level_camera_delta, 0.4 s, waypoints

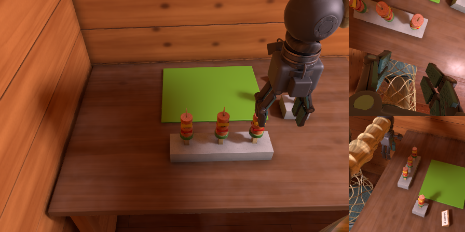R 212 460 442, 0 100 1, 100 0 0, 70. Base. Camera 725, -3 72 69, 100 4 0

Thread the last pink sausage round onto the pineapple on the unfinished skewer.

done
